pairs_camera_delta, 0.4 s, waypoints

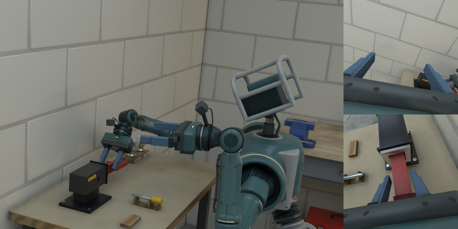R -232 184 1852, -32 82 -47, -93 -17 33, 44. L -50 46 1318, -97 -8 24, 25 -25 93, 110. Base. Camera 733, 9 -97 -24

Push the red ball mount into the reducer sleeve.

R: position x=+0 y=-1 z=+1 rotation rx=+0.0 ry=-0.1 rz=-0.1 grip=-25 | L: position x=+0 y=+0 z=+0 | base forward=+0 left=+0 turn_left=+0.0
